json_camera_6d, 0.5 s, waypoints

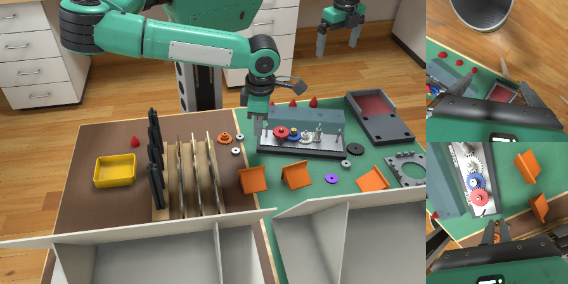R 116 -35 903, 5 73 68, -18 68 -71, 13. L 362 -277 1034, 5 73 68, 90 -32 29, 110. Camera 673, -5 -73 -68
{"right": {"position": [0.116, -0.035, 0.903], "rotation": [0.983, 0.087, -0.164, -0.179, 0.680, -0.711], "gripper": 0.013}, "left": {"position": [0.362, -0.277, 1.034], "rotation": [-0.430, -0.604, 0.671, 0.901, -0.325, 0.286], "gripper": 0.110}}

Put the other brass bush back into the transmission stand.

{"right": {"position": [0.224, -0.051, 0.899], "rotation": [0.984, 0.084, -0.156, -0.171, 0.677, -0.716], "gripper": 0.000}, "left": {"position": [0.363, -0.277, 1.034], "rotation": [-0.430, -0.603, 0.672, 0.902, -0.325, 0.286], "gripper": 0.110}}
